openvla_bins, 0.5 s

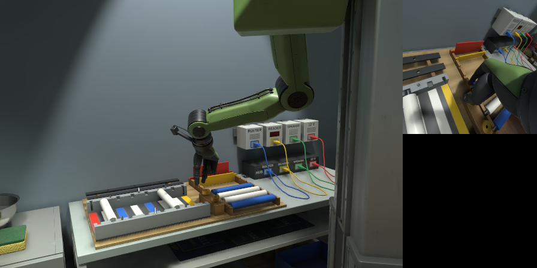R -3 153 1123, -16 98 13, 47 -4 88, 16, tips 15 25 125, 15 68 126, 6 44 74, -10 40 66. Base. Camera 437, -3 -98 -18

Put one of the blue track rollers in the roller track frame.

163 127 151 136 57 105 42 128 128 128 128 128 128 128 128 128 128 128 128 128 128 128
